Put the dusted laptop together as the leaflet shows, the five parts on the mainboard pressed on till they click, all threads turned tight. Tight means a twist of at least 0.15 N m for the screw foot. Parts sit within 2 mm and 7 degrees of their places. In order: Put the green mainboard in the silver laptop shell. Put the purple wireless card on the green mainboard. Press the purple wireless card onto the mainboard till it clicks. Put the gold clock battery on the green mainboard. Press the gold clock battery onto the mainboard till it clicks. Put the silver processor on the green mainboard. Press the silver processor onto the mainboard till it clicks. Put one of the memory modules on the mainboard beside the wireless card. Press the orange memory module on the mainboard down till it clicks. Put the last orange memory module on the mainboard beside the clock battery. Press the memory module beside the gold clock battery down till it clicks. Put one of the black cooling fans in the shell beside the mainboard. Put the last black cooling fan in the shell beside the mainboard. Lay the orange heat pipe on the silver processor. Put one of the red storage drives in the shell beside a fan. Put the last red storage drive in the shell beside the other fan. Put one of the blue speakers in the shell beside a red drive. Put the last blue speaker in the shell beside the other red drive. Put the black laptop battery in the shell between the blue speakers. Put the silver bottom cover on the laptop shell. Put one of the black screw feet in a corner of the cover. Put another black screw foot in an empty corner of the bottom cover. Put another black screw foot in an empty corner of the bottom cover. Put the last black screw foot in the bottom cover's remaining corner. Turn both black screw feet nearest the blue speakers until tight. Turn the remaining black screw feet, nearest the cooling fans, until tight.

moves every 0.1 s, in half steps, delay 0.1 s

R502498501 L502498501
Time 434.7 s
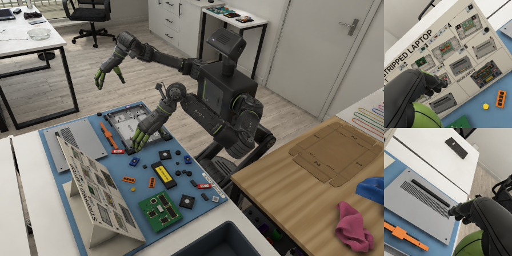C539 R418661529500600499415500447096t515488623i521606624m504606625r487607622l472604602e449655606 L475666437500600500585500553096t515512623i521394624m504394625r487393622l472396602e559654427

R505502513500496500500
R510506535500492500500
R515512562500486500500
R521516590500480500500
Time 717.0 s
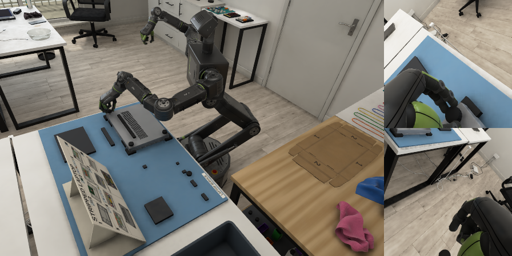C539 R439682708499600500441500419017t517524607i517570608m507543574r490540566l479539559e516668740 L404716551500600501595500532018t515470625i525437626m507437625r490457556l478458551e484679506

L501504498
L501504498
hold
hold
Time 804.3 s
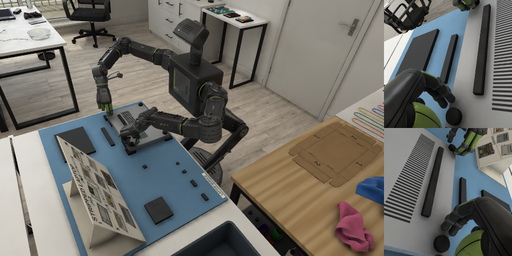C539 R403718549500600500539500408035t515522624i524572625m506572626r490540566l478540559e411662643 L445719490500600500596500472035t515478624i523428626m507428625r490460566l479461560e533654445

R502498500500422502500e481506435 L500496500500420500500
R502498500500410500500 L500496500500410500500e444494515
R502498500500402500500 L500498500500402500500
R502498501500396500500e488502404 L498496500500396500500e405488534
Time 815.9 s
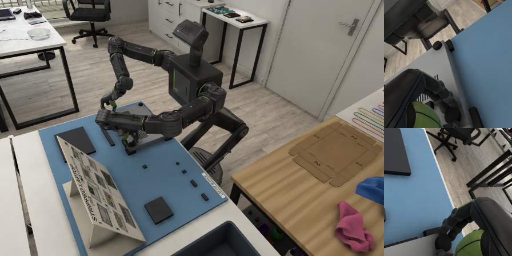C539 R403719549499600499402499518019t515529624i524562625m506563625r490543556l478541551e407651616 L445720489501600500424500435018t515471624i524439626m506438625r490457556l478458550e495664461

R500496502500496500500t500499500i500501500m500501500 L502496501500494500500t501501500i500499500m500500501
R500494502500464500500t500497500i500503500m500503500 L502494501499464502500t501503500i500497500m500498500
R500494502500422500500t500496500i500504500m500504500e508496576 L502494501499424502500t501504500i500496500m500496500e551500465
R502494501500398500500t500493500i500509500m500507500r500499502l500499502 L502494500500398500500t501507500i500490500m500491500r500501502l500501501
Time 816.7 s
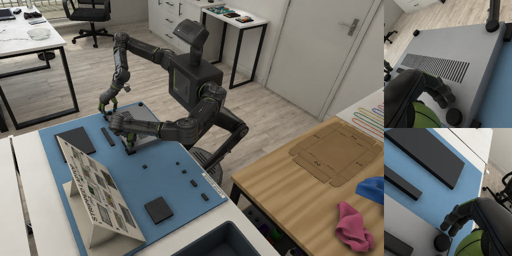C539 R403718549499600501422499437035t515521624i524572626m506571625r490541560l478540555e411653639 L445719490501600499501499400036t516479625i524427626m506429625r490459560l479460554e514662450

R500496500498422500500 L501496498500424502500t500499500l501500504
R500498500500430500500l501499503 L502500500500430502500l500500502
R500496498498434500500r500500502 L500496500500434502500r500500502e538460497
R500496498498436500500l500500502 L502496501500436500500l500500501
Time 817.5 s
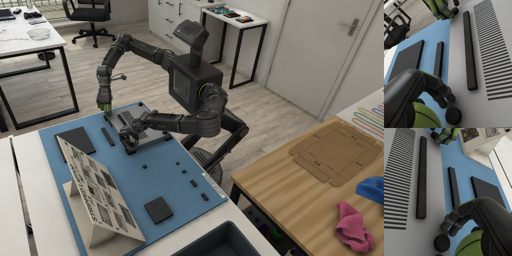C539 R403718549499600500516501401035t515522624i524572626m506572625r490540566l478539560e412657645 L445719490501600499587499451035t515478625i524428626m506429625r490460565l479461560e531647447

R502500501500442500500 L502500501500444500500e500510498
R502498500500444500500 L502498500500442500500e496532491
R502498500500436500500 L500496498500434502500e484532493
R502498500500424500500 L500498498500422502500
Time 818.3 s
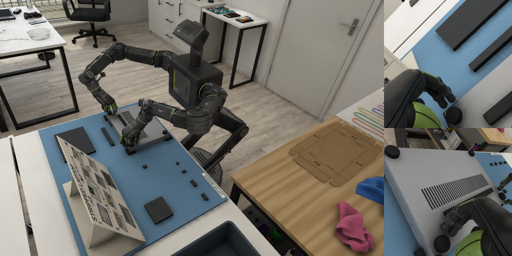C539 R403718549499600499595501468035t515522624i524572626m506572625r490540566l479539560e406663623 L445719490501600500585499552035t515478625i524428626m506429625r490460566l479461560e519648450

R502502500502398501500 L502502501500398500500
R502500501502436501500 L504500501500436498500
L502498501500476498500
R500498502 L502498501
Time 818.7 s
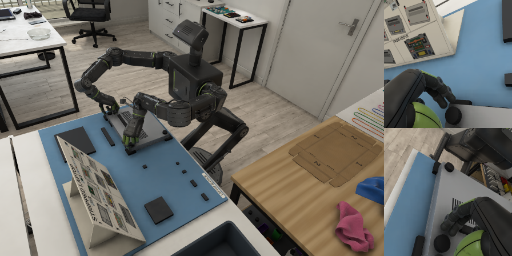C539 R403719549500600499594500534035t515522624i524572626m506572625r490540566l479539560e405663606 L445720489500600500535500594035t515478625i524428626m506429625r490460566l479461560e503648458

hold
Rt500505500i499494500m500495500 Lt500494500i500506500m500505500
R502498500498502500500 L502502500500502500500
R500498500498504500500i500494500m500495500 L502504500500504500500i500507500
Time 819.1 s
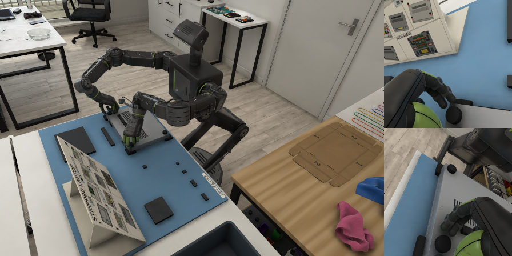C539 R403719549500600500594500535033t515523624i524571626m506571625r490540566l479539560e405663606 L445720490501600500533500595033t515477625i524429626m506429625r490460566l479461560e502648459

Rt500504500i500494500m500495500 L502502500500506500500t500495500i500507500m500505500
R502498500500504500500i500494500m500495500 Lt500495500i500507500
R502498500500504500500t500504500i500494500m500499500 L502498501500504500500i500507499m500505500
R502498500500504500500t500499500i500498499m500499499 L502498501500504500500t500500499i499502499m500505500
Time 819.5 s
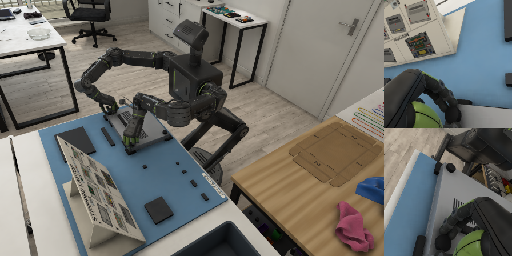C539 R403719549500600499595501532021t515528624i524563626m506564626r490540566l479539560e405663607 L445720489501600500536500593020t515471625i525437626m506436625r490460566l479461560e503649458

Rt500504499i499496499m500497499r500500499l500500499 L502500501500504500500t500496499i499505499m500501500
R500500500500510500500t500509498i499494498m500494498r500500497l501500497 L502500501500510500500t500490497i498507498m500503498r500500498l500500499
R500498502498546500500t501512497i499493498e498498535 L502498501500546500500t501485496i498510497m500504497r500500497l501500497e536494479
R502498501499586502500i499492497m500494498r500500497l501501497 L500500502500586500500t501485496m500505497
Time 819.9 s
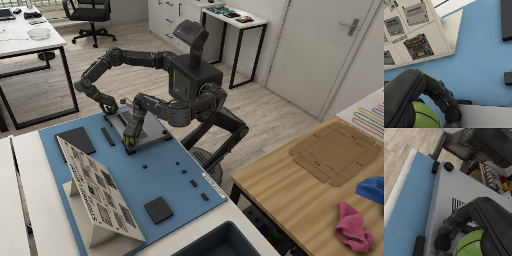C539 R403719549500600499596500528019t515529624i524563626m506564625r490540565l479539559e405663607 L445720489501600499540500592019t516471625i524437626m506437626r490460566l479461560e503649458

R502498500500604500500t502511497r500500497l501501497e502498588 L502500501502604500500m500505498r500500497e592504454
R502498500500606498500 L502498501502606500500r500500497l500500498
R500498500498600500500i498493498m499495498r500500497l500500498 L502498501500600500500t501486496l500500498e581508471
R500496500498592500500r500500497l500500498 L502500501500592500500r500500497l500500498e564494483
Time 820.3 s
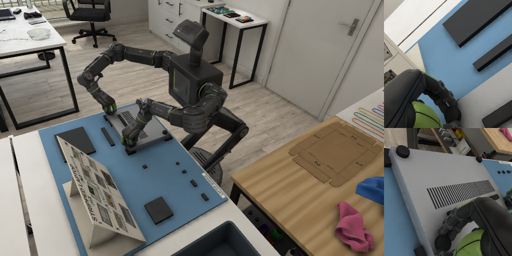C539 R403719549499600500591501460018t515530624i525562625m507563625r490540561l479540555e406663625 L445720490501600500589499545018t515470624i524438626m506437625r490460562l479461556e520649449

R500496500498580500500 L502500501502582500500r500500497l500499498
R500498500498568500500r500501498l500501498 L502500501502570500500e528490496
R500498500498562500500 L502500501502562500500r500499498l500499498
R502496500498560499500e516476535 L502500501502560500500e504500499
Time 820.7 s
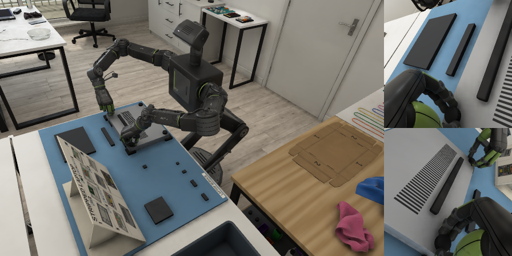C539 R403719549498600500552501415018t515530624i524563626m506563625r490540558l479540553e410661639 L445720490501600499599499485018t515470624i524438626m506437625r491460559l479460554e530648447

R500498500500562498500r499501499l500501499 L502500500502560500500
R500498500500562500500 L502500500500560500500r499499499l500499498
R502498500500562500500 L502500501500562500500t501490498i499507499m500504499
R502498500500562500500r500501499 L502498501500564500500t501489497i499508498r499499499
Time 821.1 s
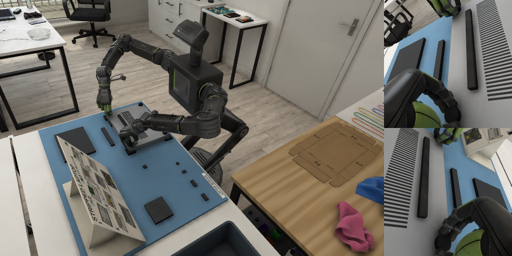C539 R402719549498600500509500400018t515530624i524562625m506562625r490541557l478541552e413657646 L445720490500600500583499444018t515470624i524438626m506437625r490459557l478459552e531651446

R502498500500564500500e503494503 L502500501500566500500t501487496m500505498r500499499e469532501
R502498501500566500500 L502500501500568500500t502485496i499509497
R502498501500570500500 L502500501500570500500r500499499
R500498500500578500500 L504500499498576500500e440522516
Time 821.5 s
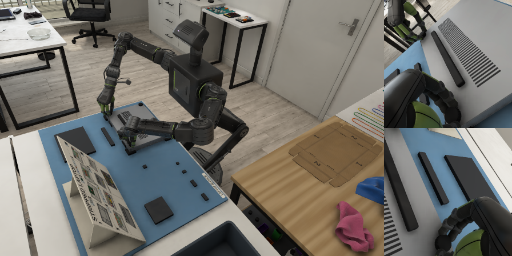C539 R402719549498600500456499410018t515530624i524562625m506563625r490542556l478541551e413655646 L445720490500600500541500409018t515471625i524439626m506438625r490458556l478458551e522661447

R500498500498584500500 L504500499498584500500i499508498
R500498500498594500500 L502500500500592500500e420506535
R500498500500602500500e477488403 L502500501500602498500t502487497i498507498
R500496500500608500500 L504500501498606499500t501486496i498508497
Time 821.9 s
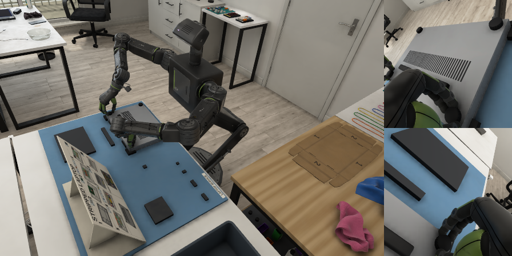C539 R402719549498600499415498447018t515529624i524562625m506562625r490542556l478541551e410654637 L445720490500600501488501401018t515471625i525439626m506438625r490457556l478458551e511663451

R500498500500608500500e486486386 L502500500498606500500t501485496
R502498501500576500500 L502500500498576500500
R502496501502534500500t503513496m500497499r500501499 L502500500498534500500
R502496501502508500500
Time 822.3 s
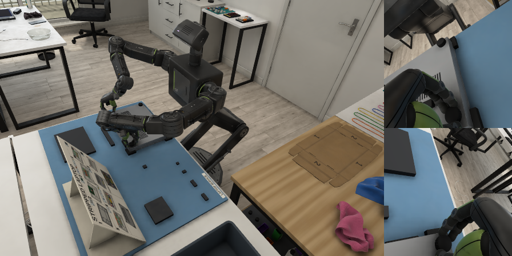C539 R403719549498600498401498515018t515529624i524562625m506562625r490542556l478541551e407652617 L445720490500600501426501432018t516471625i524439626m506438625r490457556l478458551e496663461

hold
Rt502511497 Lt501487496i499507498
R500496500500498500500t501505499i499497499m500499500 L502498500t500494498i499503499m500502499
R500496500500496500500t500499500i500501500m500501500 L504498499500496500500t500501500i500499500m500499500
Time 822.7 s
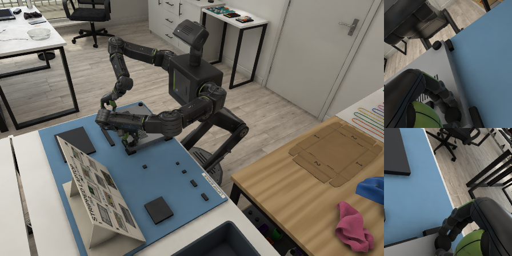C539 R403719549498600499402499518018t515530624i524562625m506562625r490543556l478541551e407652615 L445720490500600500424500435018t515471625i524439626m506438625r490457556l478458551e495663461

R500494500500466500500t500498500i500503500m500503500 L504496499500464500500t500503500i500497500m500497500
R502494500500424500500t500496500i500505500m500505500e506500579 L502494500498422500500t500504500i500495500m500495500
R504494501500398500500t500493500i500509500m500508500r500499502l500499502 L502494500498398500500t501508500i500489500m500490500r500502502l500501501
R504496501500390500500t499493500i500507500r500498506l500499503e522514610 L502494501500394502500t500506500m500493501r500502506l501502506e585492449
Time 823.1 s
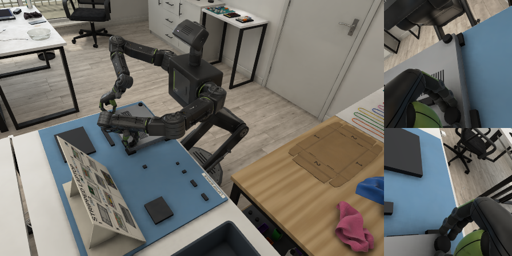C539 R402719549499600499400499491024t516526624i524565625m506565625r490543556l478541551e407652623 L445720489501600499445500416024t515474625i524436626m506435625r490457556l478458551e500664457

R502498501498398500500t500497500r500499505l500499503 L502496501500400502500t500503500i500495500r500500505l500501504
R502496501498408500500r500499503l501499505e525506570 L502496500500408502500r500501504l500501503
R502498501500414500500t500501500r500500502 L502498500500416502500t500499500r500500502l501502503
R502498500498422500500m501500500r500500502l501499504 L502498500500424502500r500500502l501502503e556474485
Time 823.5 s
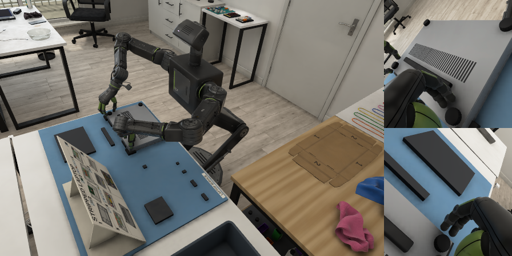C539 R402718549498600500440499420036t515521624i524572626m506572625r490541561l478540556e413654645 L445720490501600499524499403037t515479625i524427626m506428626r490459561l478460555e521661447

R500498500498430500500r500500502 L500498502500430502500r500500502
R498496500500434500500r500500502 L500498502500432502500r500500502
R500498500500436500500r500500502l500500501 L500498502502436500500r500500502l500499501e527454502
R502498500498438500500r500500502e492526492 L502498500500440500500r500500502
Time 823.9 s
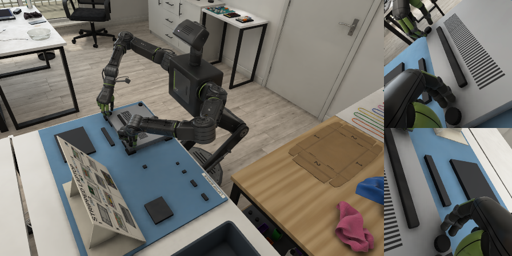C539 R402718549499600500488500401035t515521624i524572626m507572625r490541564l479539559e414655647 L445720490500600499570499428036t515478625i524428626m506428626r490459564l479462558e529653446

R502498501499440502500 L502496500500440500500l500499501
R502498501500440502500r500499501 L500496502500442500500
R502498500500442500500 L502498501500444500500e496470511
R502498500500444500500 L502500501500444500500e500506498
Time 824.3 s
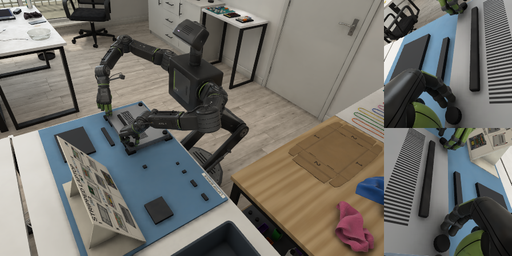C539 R402718549498600500527500404035t515521624i524572626m507572625r490541565l479539559e412659644 L445720490501600499591499460036t515478625i524428626m506428626r490459566l478461559e530643448

R502498500500444500500 L502498500500442500500e498532490
R502498500500438500500 L500496498500438500500e486532493
R502500500500426502500 L500498498500424502500
R502500500500414502500e482504424 L500498500499412502500
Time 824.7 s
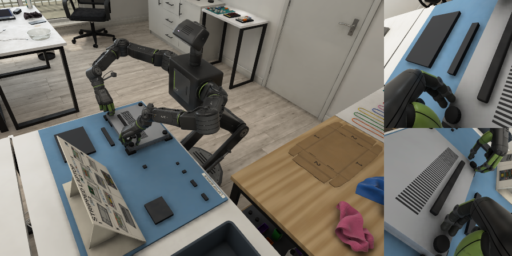C539 R403718549499600499565500424035t515521624i524572626m507572625r490540566l479539559e408662636 L445720490501600500600499501036t515478625i524428626m506428626r490459566l478461559e529647447

R502498501502404501500 L500498502498404500500
R502498501502396501500e490500404 L500498502500396500500e406490538
R502500500500392500500 L502500501500392500500
R500502500500396500500e502498411 L502502501500396500500e409500550
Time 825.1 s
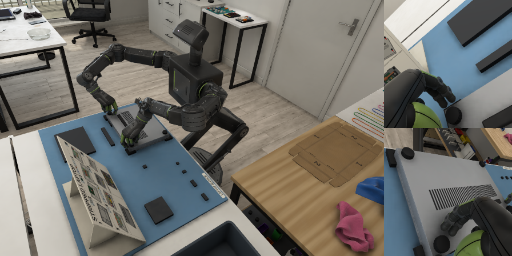C539 R403718549499600499599501485035t515521624i524572626m507572625r490540566l479539559e405663618 L445720490500600500575500566036t515478625i524428626m506428626r490459566l478461559e514647452

R500502502502432501500 L502502501500430498500
R502498501502474501500
hold
hold
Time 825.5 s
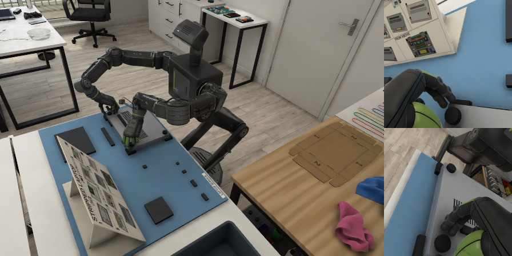C539 R403719549500600499594500535035t515521624i524572626m507572625r490540566l479539559e405663606 L445720490500600500534500594036t515478625i524428626m506428626r490459566l478461559e502647459

R500500500500502502500t500505500i500495500m500496500 Lt500495500i500506500m500506500
R500500500500504502500 L500500500498502500500t500494500i500507500
R500500500i500494500m500496500 Li499507500m500506500
R502498500500504500500t500504500i500494500m500495500 L502498501500504500500t500495500i499507500m500506500
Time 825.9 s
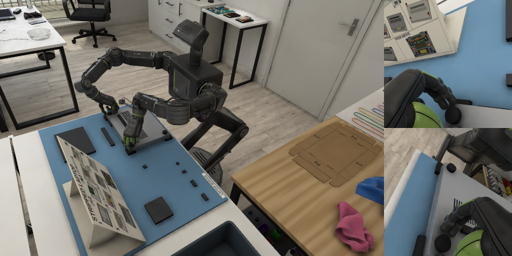C539 R403719549499600499594501533029t515525624i524568626m507569625r490540566l479539559e405663606 L445720490501600499534500594028t515475625i524432626m506432626r490459566l478461559e502647459

R502498500t500504500i500494500 Lt500495500i500507500m500506500
R502498501500504500500i500494500m500495500 L502498500500504500500t500495499i500505499m500506499
R502498501498504500500t500504500i499499499m500495500 L502498500500504500500t500497499m500503499
R500498502498510500500t500501500i499498499m499500500 L502500501500510500500t500491497i499505498m500504497r500500499l500500499
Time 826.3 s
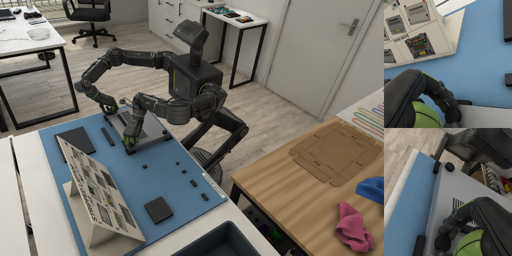C539 R403719549500600500595501531021t515528624i524564626m507564625r490540566l479539559e405663607 L445720489501600499537501593020t516472625i524437626m506437626r490459566l478461559e502647459

R500498500500546500500t500506499i499495499m499499499 L502498501500546500500t500486496i499507498m500506497r500500497l501500497
R502498500500586500500t501510497i499492498m499496498r500500497l500500498e499500566 L502498501502586500500e574498458
R502498500498604500500m500495498l501500497 L502498501502604500500i499508497m500507497r500500497
R502498500498606500500t502510497i498492498r500500497 L502498501500606502500r500500497l501499498e593508460
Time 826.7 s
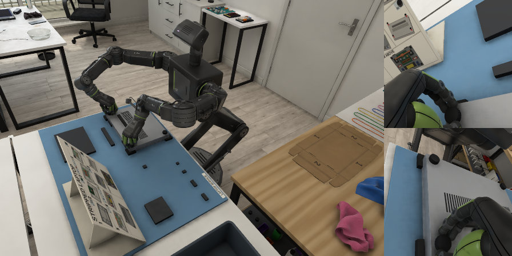C539 R403719549499600499600501498019t514529624i524563626m506564625r490540565l479539559e405663614 L445720490501600500565500576019t516471624i524438626m506437625r490459563l479461557e510647454

R500498500498598500500t502512497m500495498r500500497l501501497 L502498501500600502500l501499498
R500498500498590500500r500500497e516490578 L504498501500592500500e564496483
R500498500498582500500l500500498 L504498501502580500500t501487496i498507498r500500497l500500498
R500498500498570500500i499492497r500500497l500500498 L502498501502568500500e524488498
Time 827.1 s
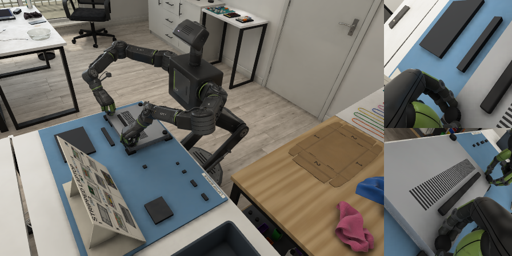C539 R403719549498600500573501431018t514529624i524563626m506563625r490540561l479540555e408662634 L445720490501600499599499512018t515470624i524438625m507436625r490459561l479460555e527647448

R500498500498562500500t502511497m500496498l500500498 L502498500502562500500
R500498500500560500500t502512496r500501497l500501498e516480533 L502498500502560500500i499508498r500499498l500499498e507516494
R500498500500562500500i498492498l500501498 L502498500500560500500e507548486
R502498500500564500500t502512497m500495498 L502498500500564500500
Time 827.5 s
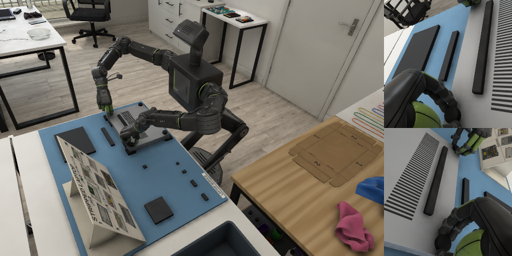C539 R402719549498600500531500405018t515530624i525562625m506563625r491540558l479540553e411659643 L445720490501600499593499464018t516470624i524437626m507436625r490459558l479460553e531647447

R502498501500566500500r499501499l500501499 L502498500500566500500r499499499l500499499
R502498501500566500500 L502498500500568500500
R502500501500566500500e502496501 L502498500500568500500
R502500500500568500500t502508498i498494498m500497499r500502499 L502498500500568500500e459526508
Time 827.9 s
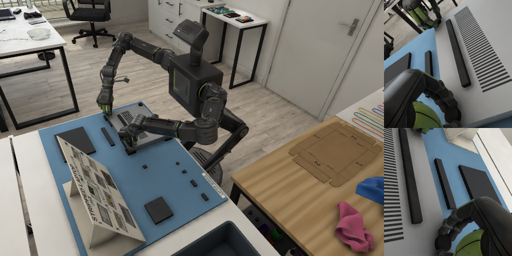C539 R402719549498600500483500401018t514530624i524562626m506563625r490541556l478541551e414655647 L445720490500600499566499425018t516470624i524438626m507436625r490458557l478458551e529658445

R500500502500572500500t503509498 L502498500500570500500
R500500500500578500500t503510497i498493498m500496498 L502498500500578500500e439516518
R500498500500586500500t503509498i499493498m500497499 L502498501500586500500
R500498500500596500500t503510497i499492498m500496498 L502498500498594500500e418506536
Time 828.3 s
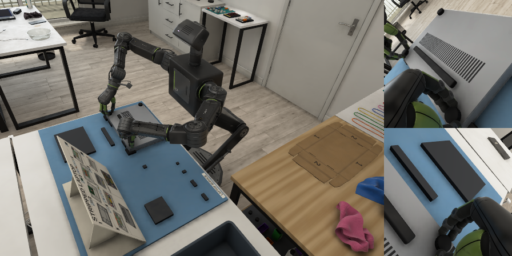C539 R402719549498600500435499424018t515529624i524563626m506563625r490543556l478542551e412654643 L445720490500600500519500402018t516470624i524438626m507436625r490458556l478458551e518663448

R502500500500604500500t502509498i499493498m500497499 L502498500498602500500
R502498501500608500500t502511497 L502498500498606500500e413498551
R502498500500604500500t502512497i498493498m500496499 L502500500500602498500
R502498500500568502500t502513497i498492498 L502498500500568498500
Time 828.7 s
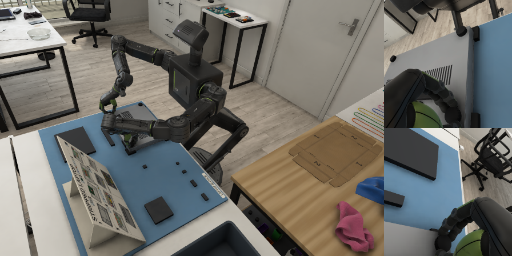C539 R402719549499600499401498488018t515529624i525562626m506563625r490543556l478542551e407653625 L445720490500600500447500415018t516471624i524438626m507437625r490458556l478458551e501665457

R502498501502526501500
Rm500496498 L502498501498506500500
Rt503509498i499494498m500498499
hold
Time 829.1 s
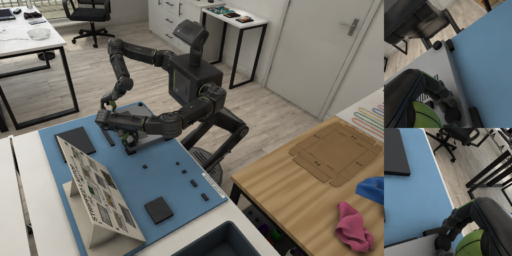C539 R403719549498600500402498518018t515529624i524562626m506563625r490543556l478542551e406653615 L445720490501600500424500435018t516471624i524438626m507437625r490458556l478458551e495665461

Rt502507498i499495498 Lt500489497i499506498m499505498r500499499
Rt500503500i499498500m500499500 L502498500500498502500t500496499i500502499m500502499
R500496500500492500500t500499500i500501500m500501500e501494506 L502496500500490502500t500501500i500499500m500499500r500501500
R500496500500456500500t500497500i500503500m500503500e504492542 L502494500498456500500t500503500i500497500m501497500r500501500
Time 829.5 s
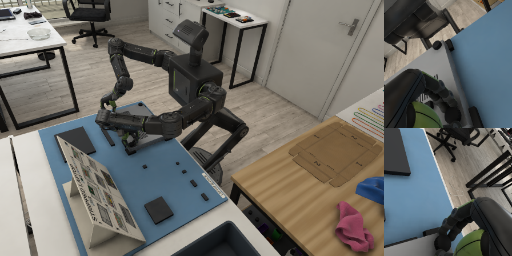C539 R403719549498600500402498517020t515529625i524563626m506563625r490543556l478542551e406653615 L445720490500600500425500434019t516471624i524438625m506436625r490457556l478458551e495665461

R500494500500416500500t500496500i500505500m500505500 L502494500498416500500t500505500i500495500m500495500e556496460
R502494501500396500500t500493500i500509500m500508500r500499502l500499503 L502494501500396502500t500508500i500490500m500492500r500500503l500501501
R504496501500392500500r500498506 L502496501500394502500t499505500i500492500r500501504l501502505e588492453
R504498501498398500500t500497499i499504499r500499505l501498506e526514595 L502498500500400502500t499502500i500496500m500497500r500501507l500501504
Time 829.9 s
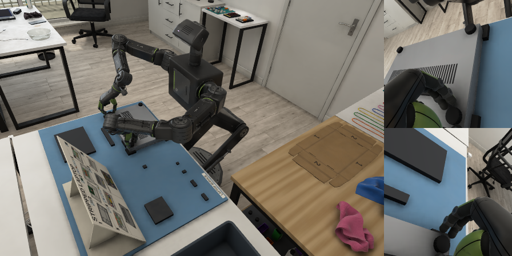C539 R402718549498600500409498458032t515523625i524570626m506570625r490542557l478541552e408653630 L445720490500600499476499403033t516478624i524430626m507430625r490459557l478459551e506664454

R502496501498406500500r500499503e525498570 L502498500502408501500l500501503
R500494500498414500500t500501500r500498504l500500503 L502496500502416501500r500500504l501502503
R502500500500424500500l500500502 L504502499500424500500r500500502l501502503
R500496500500430500500r500499503l500500502 L502498501500430500500r500500502
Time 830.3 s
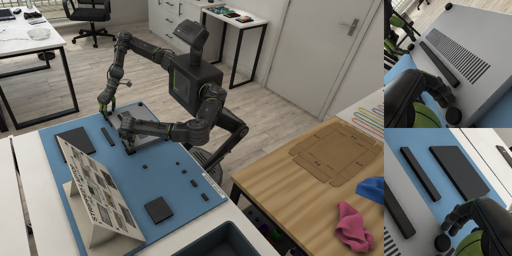C539 R402719549498600500456499410036t515521624i523572625m506572625r490540563l478540557e413654646 L445720489500600500542499409036t515478624i524428626m507428625r490460564l479461556e522660447

R500496500498432500500r500500502e500498500 L500496502500434502500r500500502l500500502e536462498
R500498500498436500500 L502498500500436502500
R500498500500440500500r500501501 L502498500500438500500
R502498500500440500500 L500498502500440500500l500499501
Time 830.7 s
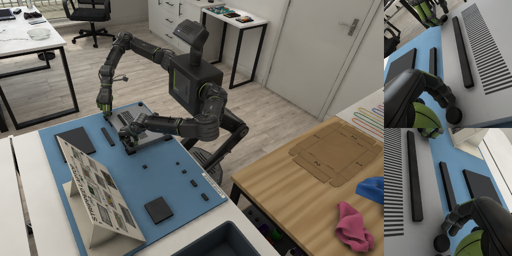C539 R402719549498600500503500400035t515522624i523572625m506572625r490539565l478539559e413655646 L445720489500600499580499440035t515478624i524428626m507428625r490460566l479462559e530653446

R502498500498438500500e488512476 L501498504500440500500
R502498501500438500500 L503498503500440500500e497488505
R504496499500440502500 L502498500500440500500e499520494
R504498499500440502500 L501498498500440500500
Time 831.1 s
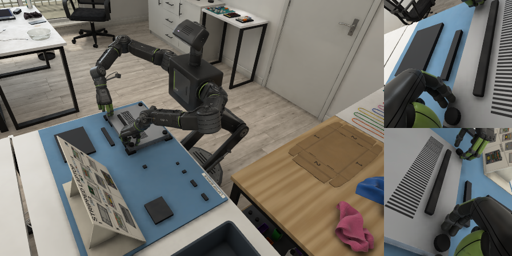C539 R402719549499600499547500412035t515522624i523572625m506572625r490540566l478539559e411658641 L445720490501600499598499480035t515478624i524428626m507428625r490460566l478461560e531646447

R502500500500430500500 L501498498500428500500
R500498500500418500500 L500496500500416502500
R500498500500408502500e482508414 L499498502500406502500
R502498501502398501500 L500498502500398500500
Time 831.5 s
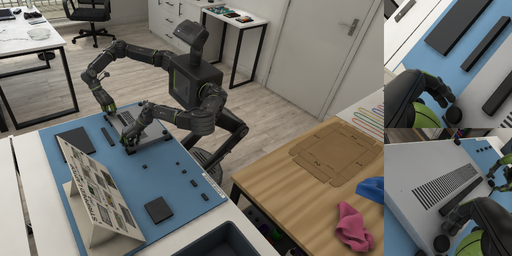C539 R403719549499600499591501458035t515522624i523572625m506572625r490540566l479539559e406661625 L445720490500600500590500543035t515478624i524428626m507428625r490460566l478461560e521648449

R502500501502392501500e493500401 L502500500498392500500e401490544
R502502501502392500500 L502502500498392500500
R502500501502416500500 L502500501500416500500e426502544
R502500500500458502500 L503500503500458498500
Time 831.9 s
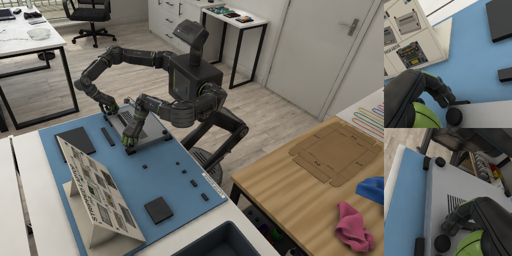C539 R403719549500600499597500525035t515522624i523572625m506572625r490540566l479539559e405662610 L445720489499600500543501590035t515478624i524428626m507428625r490460566l478461560e506648456

L502498501500488498500
hold
hold
R500498502502502500500t500505500i500496500m500495500 Lt500495500i500506500m500505500
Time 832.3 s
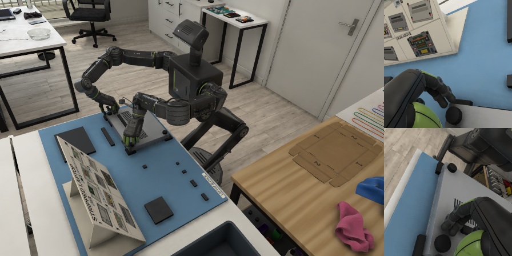C539 R403719549499600499594501535035t515522624i523572625m506572625r490540566l479539559e405662606 L445720490500600499533501594035t515478624i524428626m507428625r490460566l478461560e502648459

R500498502502504500500 L502502501502504500500
R502498501502504500500t500505500i500496500 Li500506500m500505500
R502498501500504500500t500505500i500496500m500495500 L502498500500504500500t500496500i500506500m500506500
R502498500500504500500t500504500i500496500 L502498500500504500500t500496500i499501500
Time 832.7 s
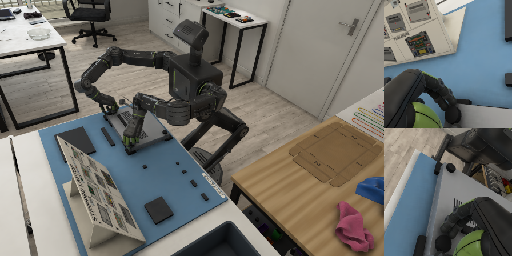C539 R403719549500600500595500533026t515527625i523568625m506567625r490540566l479539559e405662606 L445720490500600500535500594026t515474624i524433626m507433625r490460566l478461560e502648459

R502498500500504500500t499500500i500496500m500495500 L502500501500504500500t500496500m500506500
R502498500500504500500t500499500i500496500m501500500 L502500501500504500500t500499500i499503499m500501499
R502498501500510500500i500496501e501492506 L502500501500510500500t500495499i499507499m499503499r500500499l500500499
R502498501500546502500t500502499i500501500m500499499 L502500500500546500500t501491497i500508498m499505497r500500497l501500497e538498477
